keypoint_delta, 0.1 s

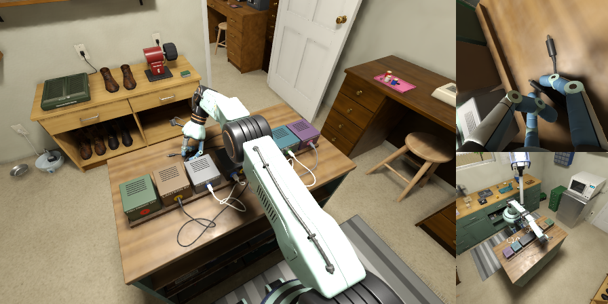R -173 639 546, -36 79 -49, 48 61 63, 34, tips 0 29 102, 20 11 146, -20 11 147. Base. Camera 1527, 0 75 67, 100 0 0

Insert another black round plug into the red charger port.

R500504500498497497502503503i500500500m500500500 B500500500
